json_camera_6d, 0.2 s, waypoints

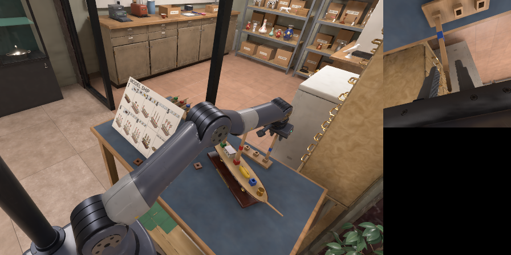R 381 37 909, 31 45 84, -70 -48 52, 31. Base. Camera 1506, 8 -78 -62
{"arm": {"position": [0.381, 0.037, 0.909], "rotation": [-0.641, 0.749, -0.166, -0.702, -0.484, 0.522], "gripper": 0.031}, "base": [0.000, 0.000, 0.000]}

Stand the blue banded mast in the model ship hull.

{"arm": {"position": [0.381, 0.044, 0.915], "rotation": [-0.641, 0.749, -0.166, -0.702, -0.485, 0.522], "gripper": 0.031}, "base": [0.000, 0.000, 0.000]}
